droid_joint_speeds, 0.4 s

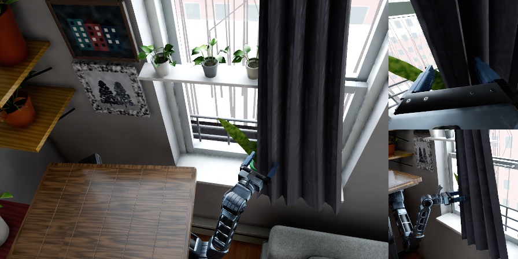R joints 111 48 -24 123 -114 69 -3, 488 -542 1205, 86 -52 0, -52 -86 0, 94. Torso joints 240. Camera -244 -445 2310, 62 14 -77, 10 -99 -10

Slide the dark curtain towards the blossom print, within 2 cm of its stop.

[-0.06, 0.03, -0.03, -0.06, -0.08, -0.04, 0.01, 0.43, 0.000]
